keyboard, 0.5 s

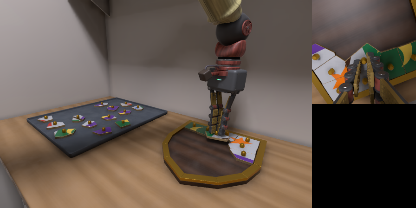R 196 212 452, 0 100 0, -49 0 87, 10. Base. Camera 265, 0 29 96, 100 -1 0

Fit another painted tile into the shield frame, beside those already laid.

> d1 f12 w1 x10
